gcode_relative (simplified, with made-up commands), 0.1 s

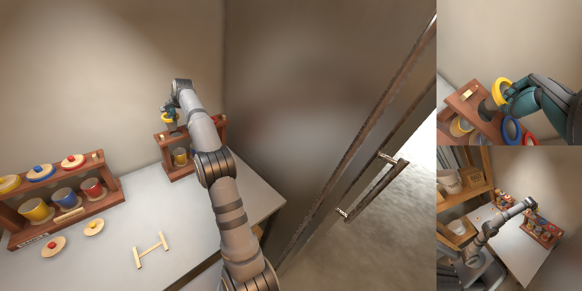R 678 -78 339, 16 0 -99, 99 1 16, 6, tips 13 28 104, 21 46 106, 5 48 105. Base. Camera 13 112 710, 66 -42 -62, -54 -84 0

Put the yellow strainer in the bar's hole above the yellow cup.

G91 G1 X0.1 Y0.0 Z-2.4 A0.0 B0.0 C0.0 S0.0
